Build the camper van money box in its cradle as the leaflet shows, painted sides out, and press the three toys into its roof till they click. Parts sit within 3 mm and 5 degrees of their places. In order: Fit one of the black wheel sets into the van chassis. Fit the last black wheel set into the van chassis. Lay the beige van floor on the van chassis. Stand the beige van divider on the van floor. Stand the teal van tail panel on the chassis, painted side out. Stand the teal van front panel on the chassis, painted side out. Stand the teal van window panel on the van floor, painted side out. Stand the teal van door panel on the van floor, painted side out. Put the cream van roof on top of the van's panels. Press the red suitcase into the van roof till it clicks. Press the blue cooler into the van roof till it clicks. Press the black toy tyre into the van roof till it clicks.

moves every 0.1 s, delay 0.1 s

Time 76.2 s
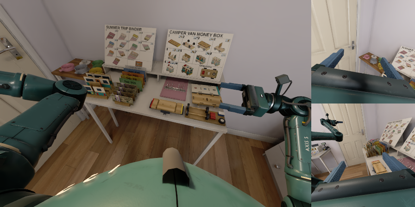C547 R560573330408507538537497593110e597604245 L350521336450507586586515548110e431561315 E507546

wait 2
L497501499499499501500
L494502497498496503500
L490502494496494504500
L486503491494492506500e497505498
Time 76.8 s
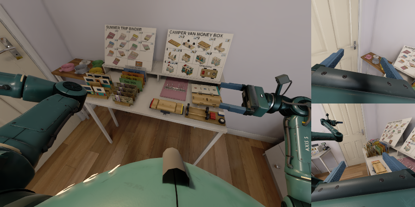C547 R560573330408507538537497593110e597604245 L347521335446508584583519552110e430563315 E507546

L482504488493489508500e497506497
L479504485491487510500e497510496
L477503481489485512500e495512495
L475501476487483514500e494513494
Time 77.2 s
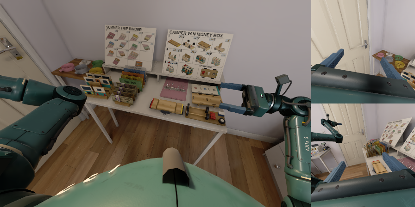C547 R560573330408507538537497593110e597604245 L337523327427510568565542563110e428566313 E507546

L475499472484481516500e493515492
L476495469482480518500e493516491
L478490465480478520500e492517490
L481485461476476523500e491518489
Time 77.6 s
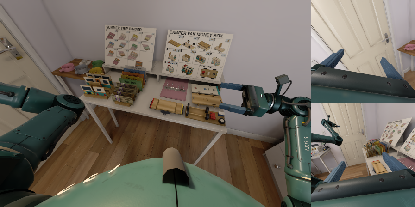C547 R560573330408507538537496593110e597604245 L328521314410504543533571563110e425574309 E507546

L486479461474476524500e491518488
L492472461471474526500e489519485
L501466464469473527500e489519484
L510459468466471529500e489519482
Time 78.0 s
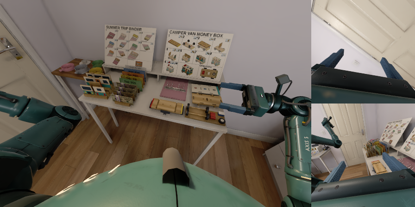C547 R560573330408507538537497593110e597604245 L324509297403478510482595526110e420582303 E507546

L520454476464470530500e489518481
L531451485462468532500e488518479
L542452498461468534500e487518478
L551455512461468535500e487516478
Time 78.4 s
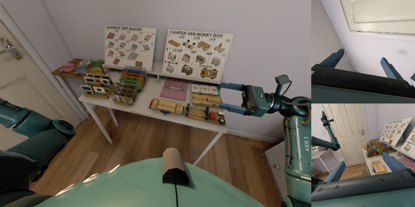C547 R560573330408507538537497593110e597604245 L337488290424435493444570456110e414590294 E507546

L559462526461468537500e487514477
L565472538461467539500
L567487548462469541500
L568503557463471543500
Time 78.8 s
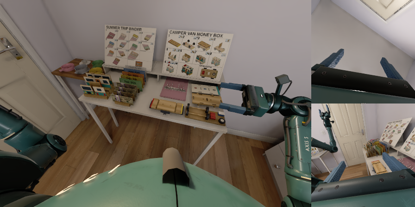C547 R560573330408507538537497593110e597604245 L364475306471406516460496408110e408595283 E507546

L566519561464473545500
L562535560466477546500e482505472
L555549555468481545500e484503474
L549563551469485546500e483500475
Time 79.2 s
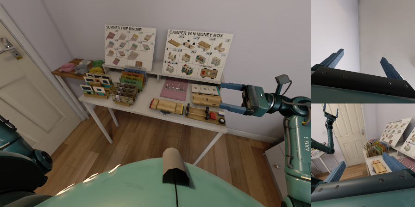C547 R560573330408507538537497593110e597604245 L392489332518424562519440422110e401598271 E507546

L542572544470490546500e481496476
L539581537469495548500e479492479
L539587530470501549500e478487485
L543589525472507548500e476481492
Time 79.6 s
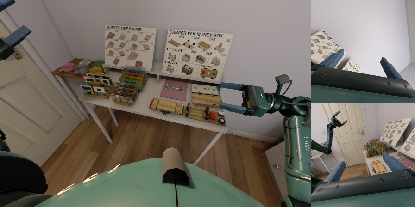C547 R560573330408507538537496593110e597604245 L410524350545484588570445454110e393595262 E507546

L542577519477512541500e478478500
L537560513483514531500e481477506
L531548508487513524500e485479508
L526543505489512521500e487480508
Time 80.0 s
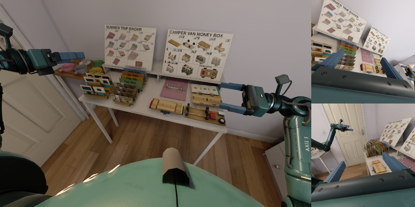C547 R560573330408507538537497593110e597604245 L426552357555534576583473452110e385586263 E507546

L520541503490511518500e488481507
L514540500491510517500e490482506
L509538498491509516500e491484505
L504537496491508515500e492484504
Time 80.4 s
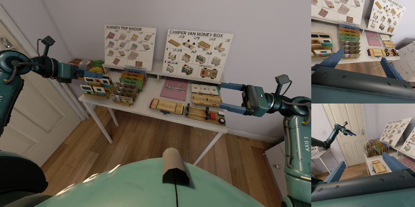C547 R560573330408507538537497593110e597604245 L433570358553559560580488442110e381579266 E507546

L501535494492508514500e492485503
L498533493492507513500e493486502
L495530493493506511500e494488501
L494526493494505510500e495489501
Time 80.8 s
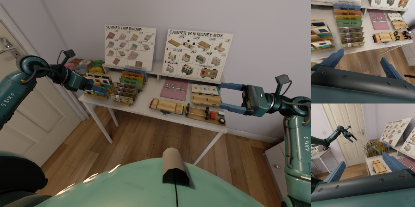C547 R560573330408507538537497593110e597604245 L433585355545575547575496434110e378573267 E507546

L493523492494504509500e496491501
L493518493494503508500e496492501
L493516494495503506500e497493501
L494512495497502505500e498494500
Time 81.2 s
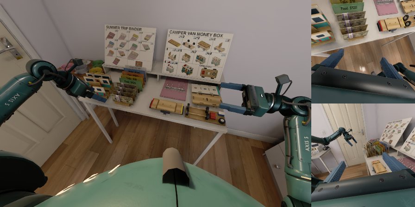C547 R560573330408507538537497593110e597604245 L430593352538584538572499430110e376569267 E507546

L495509496498501504500e498496499
L497506497498501502500e499497500
L499503499499501501500
L500501500
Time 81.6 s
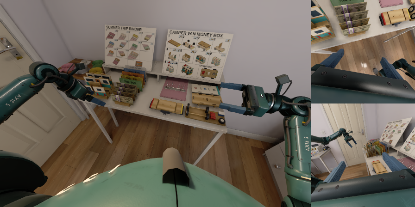C547 R560573330408507538537496593110e597604245 L428596351535587535571500429110e375568267 E507546

hold
hold
R502506502495504495500
R504512503491509490500
R504514503489510488500
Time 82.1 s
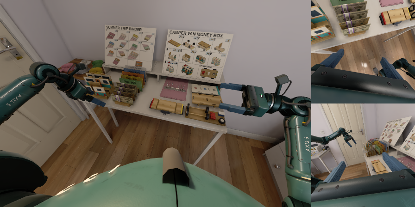C547 R561576331411517543543500590110e599603243 L428596351535587535571500429110e375568267 E507546

R504513503489510488500
R505514504489510488500
R506514503489510488500
R506513502489510488500
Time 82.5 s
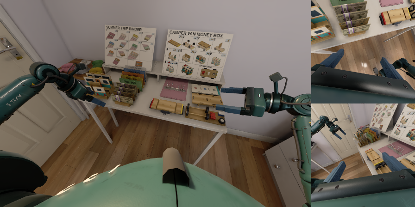C547 R563581332421537549555505583110e606598241 L428596351535587535571500429110e375568267 E507546

R506513502489510488487e511491501
R506514502489510488500e509491504
R506514502489510488479e509490506
R506513501490510488500
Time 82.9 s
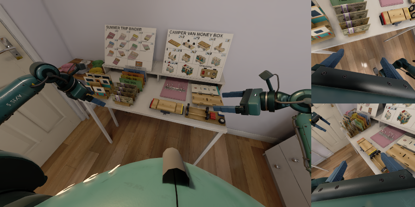C547 R565587333438559552568507573093e610594242 L428596351535587535571500429110e375568267 E507546

R506513501489510488484
R506512501489510488500
R507512501489510488484
R507512500489510488500
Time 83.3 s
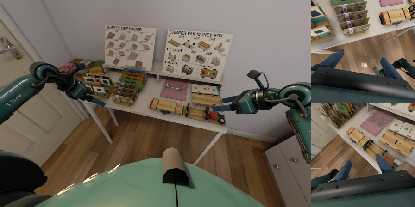C547 R568593334459577549579504561068e613589248 L428596351535587535571500429110e375568267 E507546

R506511500490509489500
R504507500494506493500
hold
hold
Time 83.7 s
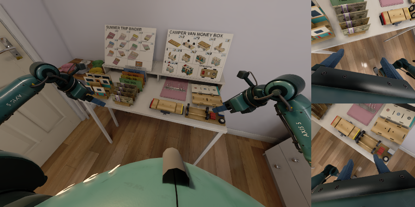C547 R570596334475587543586500551060e613587252 L428596351535587535571500429110e376568267 E507546

hold
B503500499
B512499496
B525497492
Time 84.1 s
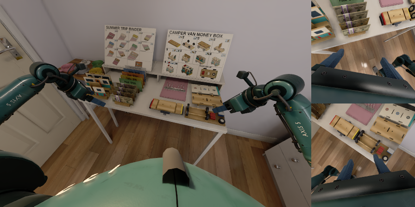C547 R570596334475586543586500551060e613587253 L429596351535586536571500429110e376568268 E507546

B537495488
B547494485
B556493482
B560492481
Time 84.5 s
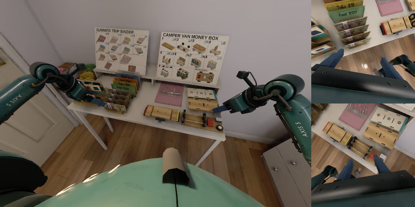C547 R570596334474586543586500551060e613587252 L429596351535587535571500429110e376568267 E507546

B562491480
B560492481
B556493481
B550494484
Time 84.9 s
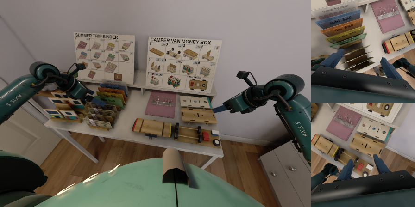C547 R570596333474586543586500551060e613587252 L428597351535587535571500429110e375568267 E507546

B540495487
R500499499 B530496490
B517498494
hold
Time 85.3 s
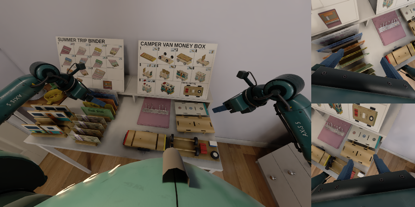C547 R570597333474587543586500551060e613587252 L428597351535587535571500429110e375568266 E507546

hold
hold
L500500500
hold
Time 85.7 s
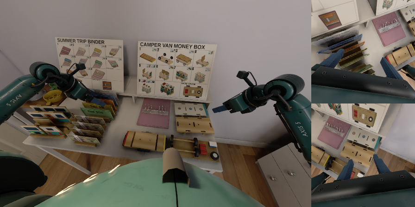C547 R570596334474586543586500551060e613587252 L428596351535587535571500429110e375568267 E507546

hold
hold
E511491
E527478
E539468
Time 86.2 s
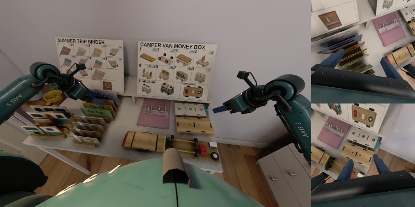C546 R573597332475586544587500549060e613588249 L431597352536587534569500428110e376568269 E508545

E534472
hold
hold
hold
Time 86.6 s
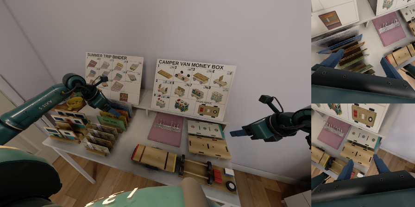C539 R585599320481586547593500538060e615590233 L448599359540587529559500419110e383571284 E516539

hold
hold
hold
R483509493500506500495
R465518486499512500490
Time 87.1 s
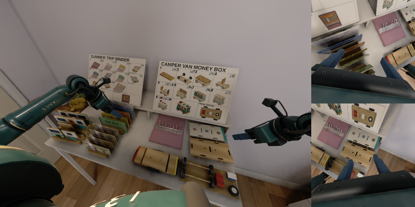C539 R581602318484587547595500531051e614591232 L449599359540587529558500419110e383571285 E516539

R457521482499514500500
R458520482499514500494
R459520483499514500500e481518503
R459520483499514500495e488509507
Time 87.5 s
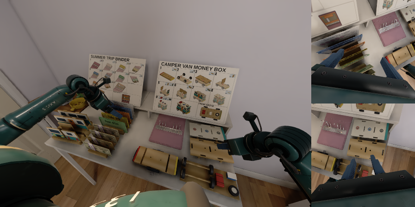C539 R565609311494587549599500513044e606599232 L449599360540587529558500419110e383571285 E516539

R459520483499514500500e493502512
R460520483499513500494e492501518
R460521482499513501500e487503522
R458521482499514501495e484502528
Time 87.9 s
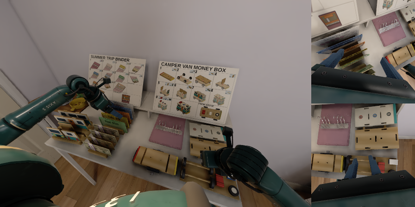C539 R547618303504588548600500492033e602601239 L449599359540587529558500419110e383571285 E516539

R459520482499514501500e485492539
R461520483498513500500e484487545
R472515487498510500500e484491534
R483509492499506501500e488496519
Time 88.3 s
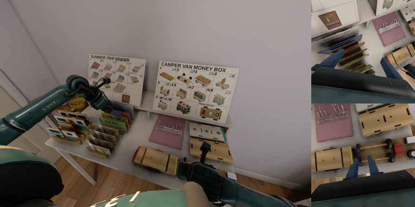C539 R531626296513588546596499473028e595598255 L449599359540587529558500419110e383571285 E516539

R492504496e496497510
R498501499499501500500e500495507
Re502494506
R500500500500500500500
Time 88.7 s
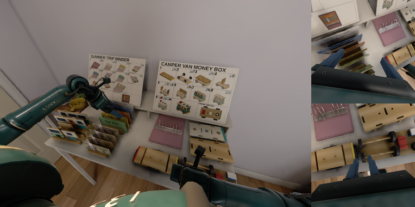C539 R529627295514588545596500471028e594596259 L449599360540587529558500419110e383571285 E516539

Re502497502
hold
hold
hold
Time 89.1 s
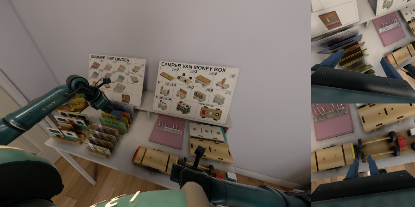C539 R529627295514588545596500471028e594595260 L449599360540587529558500419110e383571285 E516539

R500510503499500500500e503495504
R500519506e505491506
R501519507499500500500e505490507
R501514505e505490507
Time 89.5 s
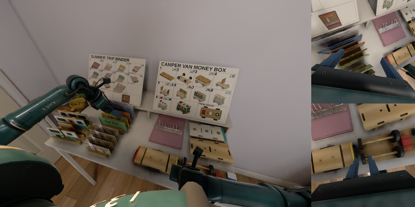C539 R529633297514589544596499471028e595592262 L449599360540587529558500419110e383571285 E516539

R501508503e503493505
hold
hold
R500499500500500500472
hold
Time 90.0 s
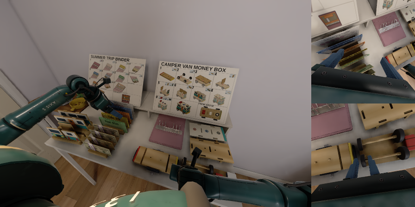C539 R529635298514589544596499471027e596590263 L449599360540587529558500419110e383571285 E516539

hold
hold
hold
hold
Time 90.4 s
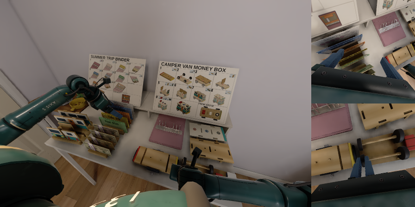C539 R529635298514589544596499471011e596590263 L449599360540587529558500419110e383571285 E516539

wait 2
R500493500e501493507
R499486500e502484514
R497480500500497500500e503479517
R495478500500493500500e503476517
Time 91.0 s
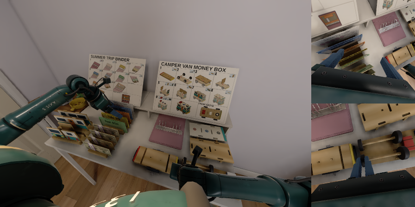C539 R529631298513589544596499472011e597584268 L449599360540587529558500419110e383571285 E516539

R494485500500488500500e506474515
R493493500500484500500e508475511
R493497500500483500500e509482505
R492498500500482500500e508487501
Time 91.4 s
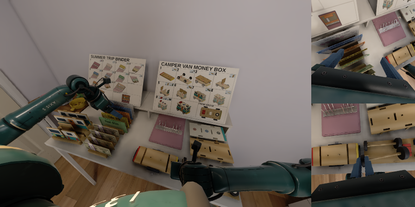C539 R526625298505589546600500491011e600574273 L449599359540587529558500419110e383571285 E516539

R491498500500482500500
R491499500500482500500
R492499499500482500500
R491498499500482500500
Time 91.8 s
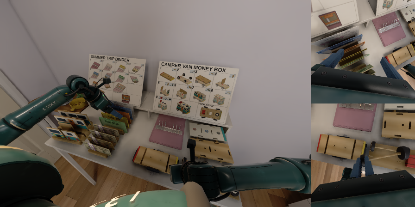C539 R523625298492589546598499519011e603570273 L449599360540587529558500419110e383571285 E516539

R491498499500482500500
R492499499500482500500
R492499499500482501500
R492499499500483501500
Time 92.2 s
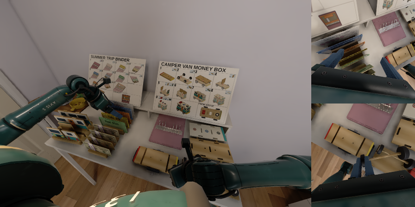C539 R519624298480589542589499545011e605567272 L449599360540587529558500419110e383571285 E516539

R492499499500482500500
R492498499500482500500
R491498498500482500500
R492499498500482500500
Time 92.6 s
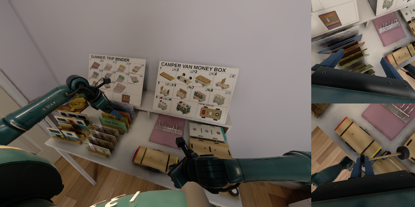C539 R515624297468588534572500570011e606563273 L449599360540587529558500419110e383571285 E516539

R492499498500482500500
R492498498500483500500
R492499498500482500500
R493500498500482500500
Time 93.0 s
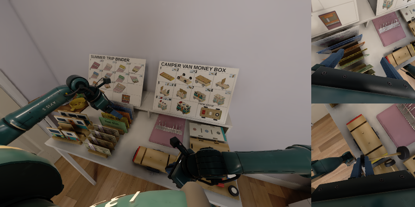C539 R512623296461589525553499585011e606558274 L449599360540587529558500419110e383571285 E516539

R494501498500482501500
R494503498500483501500
R495513499500489500500
R497523499e493508504
